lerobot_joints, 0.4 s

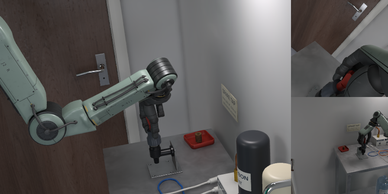R joints -7 11 99 39 -109 -81, 483 172 150, 0 0 -100, -21 98 0, 27, tips 20 33 149, 31 79 150, 8 79 150, -14 51 67. Torso joints 822. Camera 467 -1144 821, 1 92 -39, 99 -6 -12
{"j1.pos": -7.0, "j2.pos": 11.4, "j3.pos": 99.2, "j4.pos": 39.4, "j5.pos": -109.1, "j6.pos": -81.3, "grip.pos": 23, "thumb_x.pos": 19.9, "thumb_y.pos": 33.2, "thumb_z.pos": 148.5, "index_x.pos": 31.0, "index_y.pos": 79.0, "index_z.pos": 150.1, "middle_x.pos": 7.8, "middle_y.pos": 78.6, "middle_z.pos": 150.0, "ring_x.pos": -13.5, "ring_y.pos": 51.4, "ring_z.pos": 67.3, "t1.pos": 821.8}

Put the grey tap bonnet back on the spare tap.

{"j1.pos": -7.3, "j2.pos": 12.0, "j3.pos": 96.2, "j4.pos": 39.1, "j5.pos": -109.4, "j6.pos": -85.6, "grip.pos": 10, "thumb_x.pos": 21.6, "thumb_y.pos": 52.2, "thumb_z.pos": 142.9, "index_x.pos": 29.5, "index_y.pos": 69.2, "index_z.pos": 147.7, "middle_x.pos": 7.4, "middle_y.pos": 68.9, "middle_z.pos": 146.8, "ring_x.pos": -13.5, "ring_y.pos": 50.5, "ring_z.pos": 67.8, "t1.pos": 821.8}
